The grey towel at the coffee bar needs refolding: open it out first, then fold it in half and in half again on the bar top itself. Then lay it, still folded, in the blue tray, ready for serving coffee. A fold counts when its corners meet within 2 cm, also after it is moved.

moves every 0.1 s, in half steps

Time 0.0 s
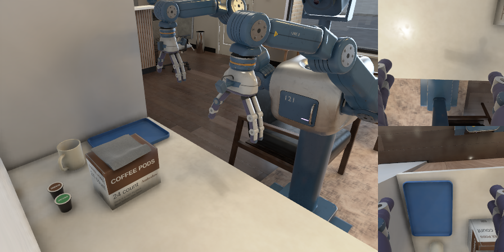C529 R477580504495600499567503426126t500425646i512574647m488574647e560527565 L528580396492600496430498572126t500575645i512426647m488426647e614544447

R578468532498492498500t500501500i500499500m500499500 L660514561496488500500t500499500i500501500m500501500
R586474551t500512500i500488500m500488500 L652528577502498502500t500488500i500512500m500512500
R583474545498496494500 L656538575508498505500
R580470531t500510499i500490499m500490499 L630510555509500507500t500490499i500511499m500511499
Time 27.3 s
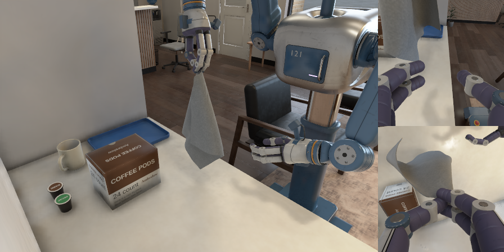C529 R506551426505595469558472423000t500500641i512502644m488503645e576483516 L551605408437534570574500567044t500531645i512470647m488470647e634512408

hold
hold
hold
hold
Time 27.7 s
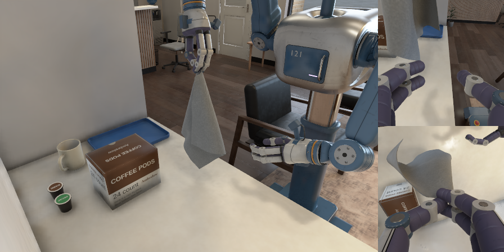C529 R506551426505595469558472423000t500500641i512502644m488503645e576483516 L551605408437534570574500567044t500531645i512470647m488470647e634512408

hold
hold
hold
hold
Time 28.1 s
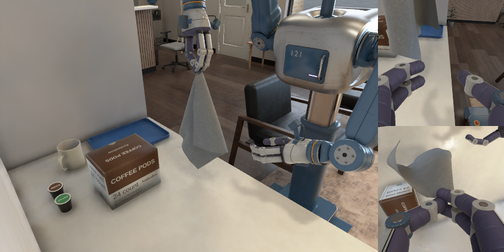C529 R506551426505595469558472423000t500500641i512502644m488503645e576483516 L551605408437534570574500567044t500531645i512470647m488470647e634512408

hold
hold
hold
hold
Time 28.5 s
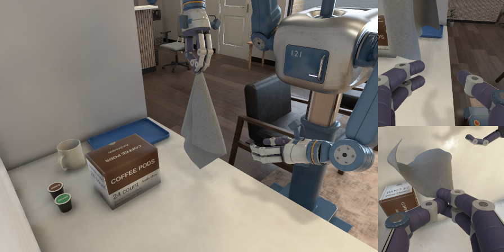C529 R506551426505595469558472423000t500500641i512502644m488503645e576483516 L551605408437534570574500567044t500531645i512470647m488470647e634512408

hold
hold
hold
hold
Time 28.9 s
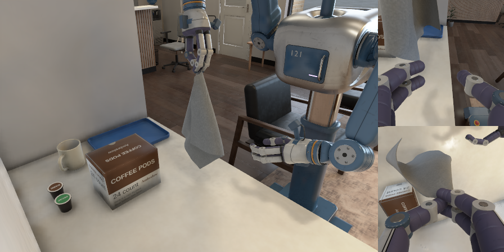C529 R506551426505595469558472423000t500500641i512502644m488503645e576483516 L551605408437534570574500567044t500531645i512470647m488470647e634512408

hold
hold
hold
hold
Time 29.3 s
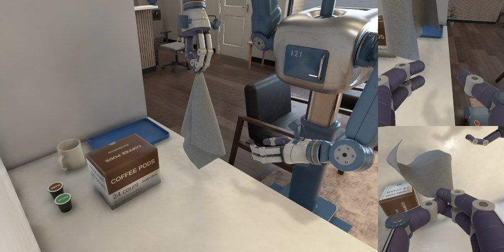C529 R506551426505595469558472423000t500500641i512502644m488503645e576483516 L551605408437534570574500567044t500531645i512470647m488470647e634512408

hold
hold
hold
hold
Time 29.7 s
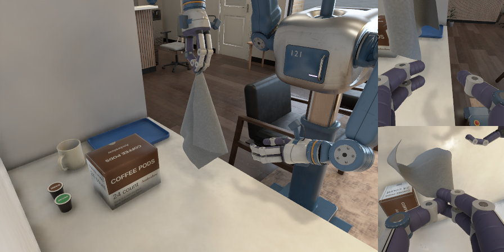C529 R506551426505595469558472423000t500500641i512502644m488503645e576483516 L551605408437534570574500567044t500531645i512470647m488470647e634512408

hold
R585502609515516483500 L566516598521506488500t500498500i500502500m500502500
R585502609518530479500 L560518603521508488500t500497500
R583502609518542477500t500514492 L553518609521510488500t500499500i500501500m500501500
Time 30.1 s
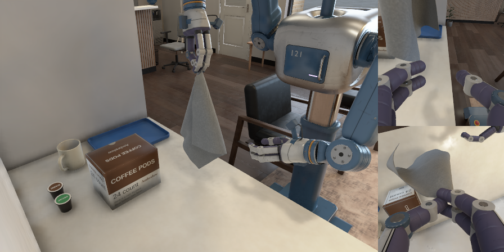C529 R506551426505595469548471417000t500500641i512502645m488503645e576483516 L549605409439534571576500565040t500529645i512472647m488471647e633513409

R583502609520550476500 L551518610521510488500i500501500m500501500
R583500609518554473500 L551518610521510486500
R585500609518556473500i500487493m500487493 L553520609521512486500
R585500609518558471500 L555520609521512488500
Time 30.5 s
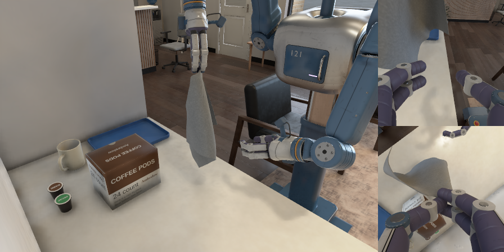C529 R506551426504595469513469406000t500500642i512503645m488503645e576483516 L544605413443534574579500561040t500529645i512472647m488472647e626514412

R586502607520558472500 L557520611521510488500
R584502607520556474500 L557520609521510486500
R583502609518554473500 L560520605521510486500
R583500609518548475500 L566520602519510486500
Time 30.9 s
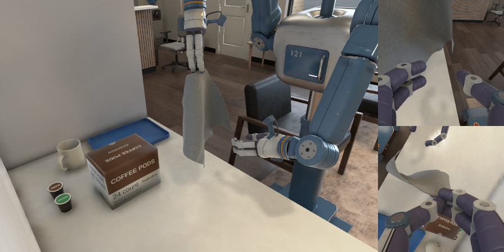C529 R506551426504595470476471407000t500499642i512505646m488503645e576483516 L539605417446534577582500557040t500529645i512472647m488472647e620516416

R583500609518538477500 L572518598519508486500
R585500609517522483500 L581518595
R585500609515512485500i500484492
hold
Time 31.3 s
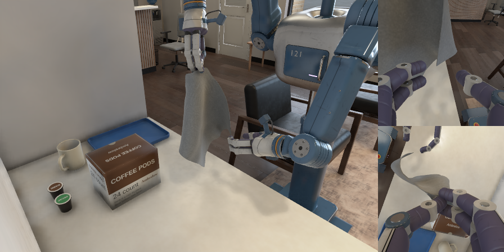C529 R506551426504595470465473410000t500499642i512505646m488503645e576483516 L537605418447534578583500556040t500529645i512472647m488472647e618516418

L589518585
R583502609
hold
hold
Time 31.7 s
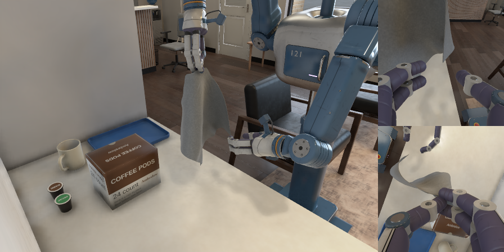C529 R506551426504595470465473410000t500499642i512505646m488503645e576483516 L537605418447534578583500556040t500529645i512472647m488472647e618516418

hold
hold
hold
hold
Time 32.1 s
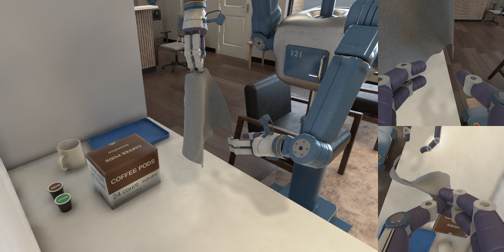C529 R506551426504595470465473410000t500499642i512505646m488503645e576483516 L537605418447534578583500556040t500529645i512472647m488472647e618516418

hold
hold
hold
hold
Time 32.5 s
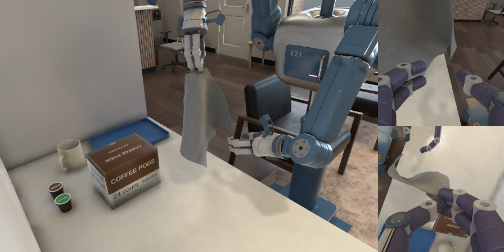C529 R506551426504595470465473410000t500499642i512505646m488503645e576483516 L537605418447534578583500556040t500529645i512472647m488472647e618516418

hold
hold
hold
hold
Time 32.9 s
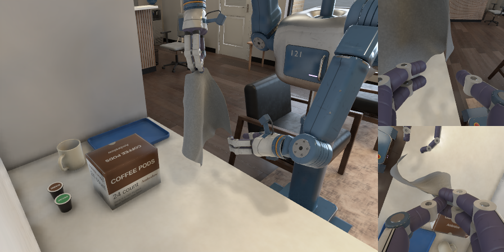C529 R506551426504595470465473410000t500499642i512505646m488503645e576483516 L537605418447534578583500556040t500529645i512472647m488472647e618516418

hold
hold
hold
hold
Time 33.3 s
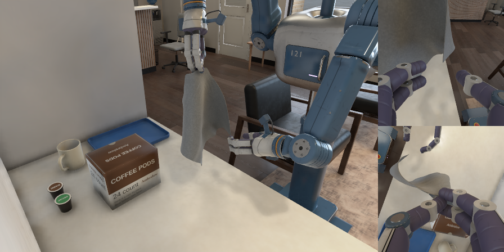C529 R506551426504595470465473410000t500499642i512505646m488503645e576483516 L537605418447534578583500556040t500529645i512472647m488472647e618516418

hold
hold
hold
hold
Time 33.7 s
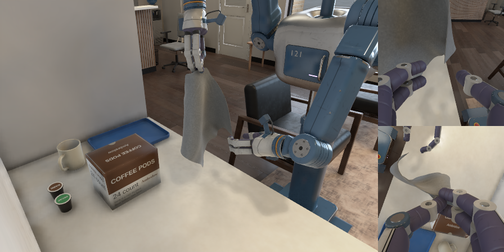C529 R506551426504595470465473410000t500499642i512505646m488503645e576483516 L537605418447534578583500556040t500529645i512472647m488472647e618516418

hold
hold
hold
hold
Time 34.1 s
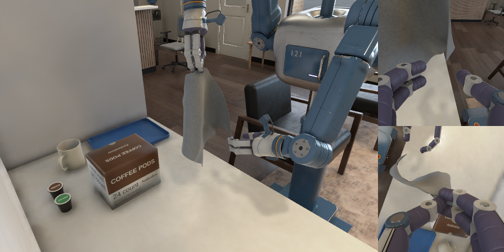C529 R506551426504595470465473410000t500499642i512505646m488503645e576483516 L537605418447534578583500556040t500529645i512472647m488472647e618516418

hold
hold
hold
hold
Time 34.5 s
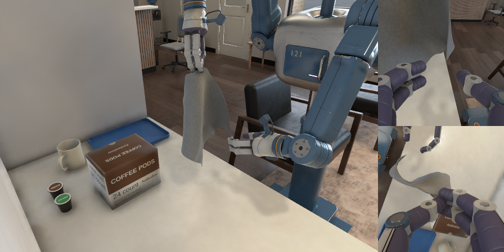C529 R506551426504595470465473410000t500499642i512505646m488503645e576483516 L537605418447534578583500556040t500529645i512472647m488472647e618516418

hold
hold
hold
hold
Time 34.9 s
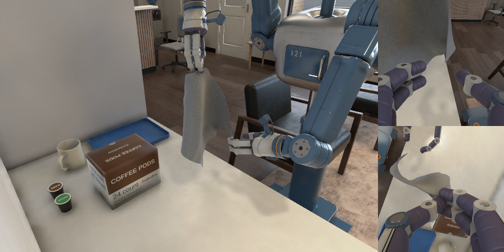C529 R506551426504595470465473410000t500499642i512505646m488503645e576483516 L537605418447534578583500556040t500529645i512472647m488472647e618516418

hold
hold
hold
hold
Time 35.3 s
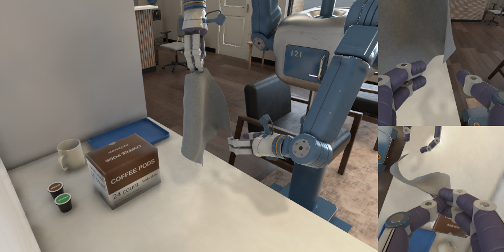C529 R506551426504595470465473410000t500499642i512505646m488503645e576483516 L537605418447534578583500556040t500529645i512472647m488472647e618516418

hold
hold
hold
hold
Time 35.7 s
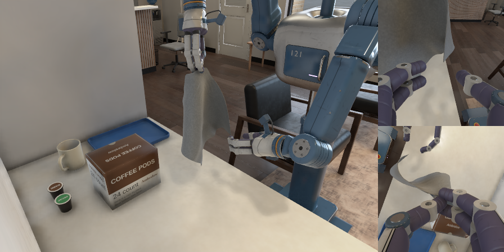C529 R506551426504595470465473410000t500499642i512505646m488503645e576483516 L537605418447534578583500556040t500529645i512472647m488472647e618516418

hold
hold
hold
hold
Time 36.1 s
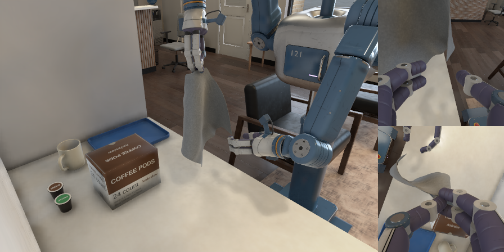C529 R506551426504595470465473410000t500499642i512505646m488503645e576483516 L537605418447534578583500556040t500529645i512472647m488472647e618516418

hold
hold
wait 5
L586516597519508486500t500498500i500502500m500502500
L581512609519512486500t500491498i500507499m500507499
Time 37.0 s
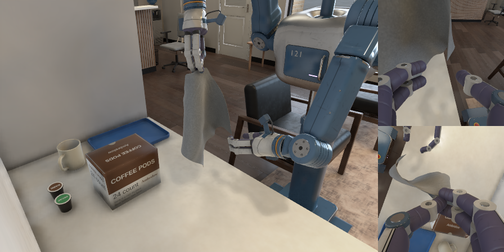C529 R506551426504595470465473410000t500499642i512505646m488503645e576483516 L537605419448534578583500555040t500529645i512472647m488472647e618516419

L577508619519514486500t500496499i500503499m500503499
L575506620519512486500t500490497i500508498m500508498
L577504619519512484500t500502501i500499500m500499500
L579504615517512483500i500498501m500498501
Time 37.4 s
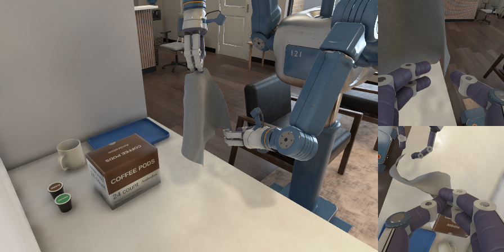C529 R506551426504595470465473410000t500499642i512505646m488503645e576483516 L533603427454534582587500549025t500521644i512479645m488479645e613516425

L581506609517512483500t500505502
L584506601517510483500
L589510589517508483500
hold
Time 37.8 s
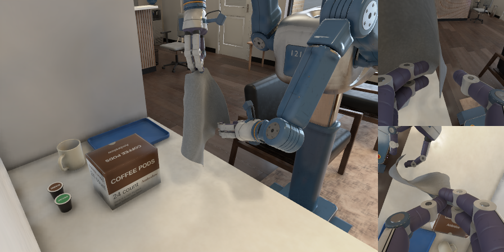C529 R506551426504595470465473410000t500499642i512505646m488503645e576483516 L531601433459535584590500544033t500526645i512476646m488476646e610515430

L599516570
hold
hold
hold
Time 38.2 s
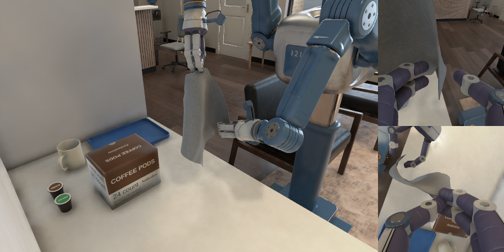C529 R506551426504595470465473410000t500499642i512505646m488503645e576483516 L531601433459534585590500544033t500526646i512476646m488476646e610515430

hold
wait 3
Lt500495500i500505500m500505500
hold
Lt500495500i500505500m500505500
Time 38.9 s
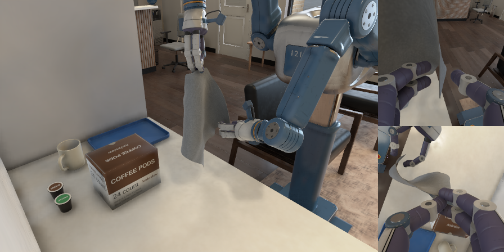C529 R506551426504595470465473410000t500499642i512505646m488503645e576483516 L531601433459534585590500544025t500521645i512479646m488479647e610515430

Lt500495500i500505500m500505500
Lt500495500i500505500m500505500
Lt500495500i500505500m500505500
Lt500495500i500505500m500505500
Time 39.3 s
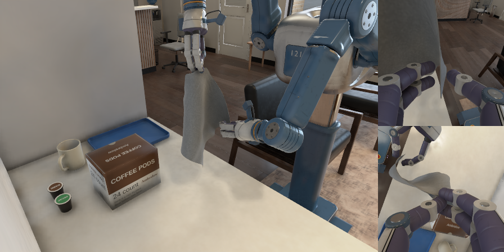C529 R506551426504595470465473410000t500499642i512505646m488503645e576483516 L531601433459534585590500544014t500516645i512485647m488485647e610515430

Lt500495500i500505500m500505500
Lt500495500i500505500m500505500
Lt500495500i500505500m500505500
Lt500495500i500505500m500505500
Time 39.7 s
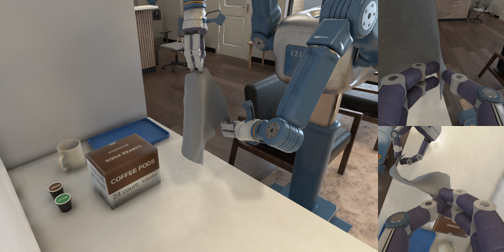C529 R506551426504595470465473410000t500499642i512505646m488503645e576483516 L531601433459534585590500544002t500510646i512491647m488491647e610515430

Lt500495500i500505500m500505500
Lt500495500i500505500m500505500
Lt500495500i500505500m500505500
Lt500494499i500506499m500506499
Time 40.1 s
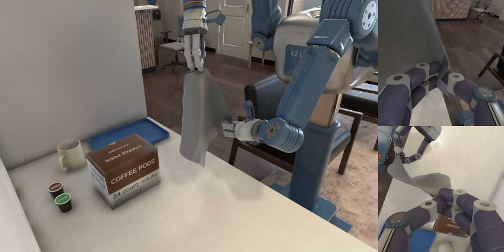C529 R506551426504595470465473410000t500499642i512505646m488503645e576483516 L531601433459534585590500544000t500507647i512494648m488493648e610515430

Lt500493497i500506498m500506498
Lt500484492i500513494m500513494
Lt500476486i500519490m500520490
Lt500474484i500520489m500521488
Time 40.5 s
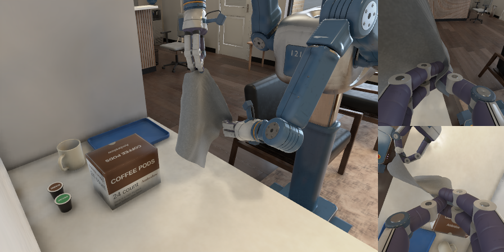C529 R506551426504595470465473410000t500499642i512505646m488503645e576483516 L531601433459534585590500544000t500505646i512496647m488495647e610515430

Lm500521489
Lt500476485
hold
hold
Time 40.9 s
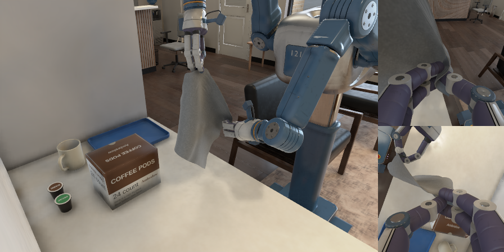C529 R506551426504595470465473410000t500499642i512505646m488503645e576483516 L531601433459534585590500544000t500504646i512496647m488495647e610515430

hold
hold
hold
hold
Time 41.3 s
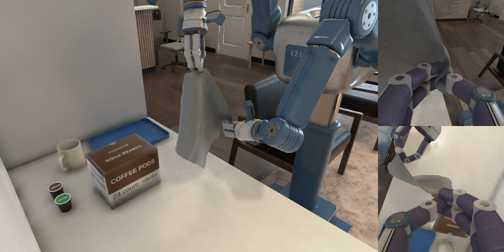C529 R506551426504595470465473410000t500499642i512505646m488503645e576483516 L531601433459534585590500544000t500504646i512496647m488495647e610515430

hold
hold
hold
hold
